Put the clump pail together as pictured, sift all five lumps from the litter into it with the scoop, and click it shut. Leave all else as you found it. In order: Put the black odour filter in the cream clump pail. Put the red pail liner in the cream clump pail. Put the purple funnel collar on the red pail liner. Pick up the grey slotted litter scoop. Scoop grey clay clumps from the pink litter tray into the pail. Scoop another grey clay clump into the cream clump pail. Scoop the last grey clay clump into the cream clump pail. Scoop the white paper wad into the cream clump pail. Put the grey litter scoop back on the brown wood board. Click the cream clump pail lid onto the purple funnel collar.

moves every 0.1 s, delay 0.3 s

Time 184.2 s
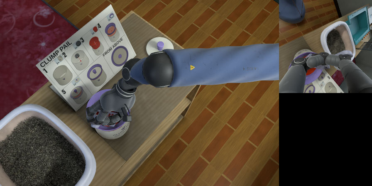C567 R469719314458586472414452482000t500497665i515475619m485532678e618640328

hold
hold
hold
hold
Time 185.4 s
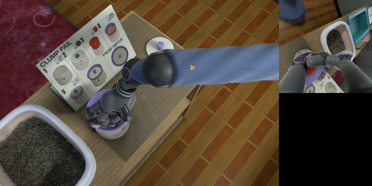C567 R469719314458586472414452482000t500497665i515475619m485532678e618640328

hold
hold
hold
hold
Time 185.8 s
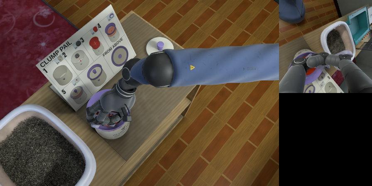C567 R469719314458586472414452482000t500497665i515475619m485532678e618640328

hold
hold
hold
hold
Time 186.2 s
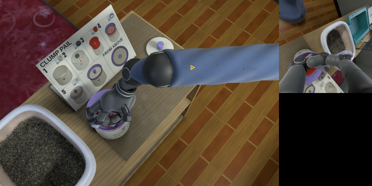C567 R469719314458586472414452482000t500497665i515475619m485532678e618640328

hold
hold
hold
hold
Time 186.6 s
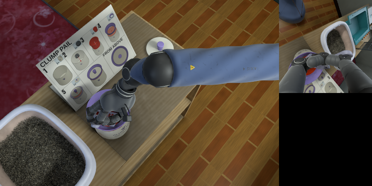C567 R469719314458586472414452482000t500497665i515475619m485532678e618640328

hold
hold
hold
hold
